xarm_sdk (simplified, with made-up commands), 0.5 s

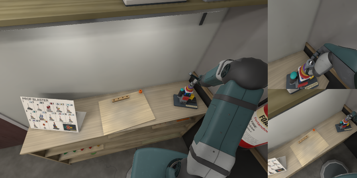R 681 -146 258, 25 25 -93, 76 -65 3, 24, tips 15 19 124, 15 74 126, 6 44 73. Base. Head 11 51. Camera 15 187 927, 61 12 -78, 19 -98 0
arm.set_servo_cartesian([681.2, -146.3, 257.8, 178.1, -20.7, 50.4])
arm.set_gripper_position(214)
arm.move_thumb(15.0, 19.5, 124.5)
arm.move_index(14.8, 73.8, 125.5)
arm.move_middle(6.4, 43.6, 72.6)
base.move(0.0, 0.0, 0.0)
head.move(10.8, 51.3)

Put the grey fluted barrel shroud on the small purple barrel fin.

arm.set_servo_cartesian([690.6, -121.1, 276.8, 178.1, -20.7, 52.8])
arm.set_gripper_position(217)
arm.move_thumb(15.1, 19.3, 124.5)
arm.move_index(14.8, 74.4, 125.6)
arm.move_middle(6.4, 43.6, 74.0)
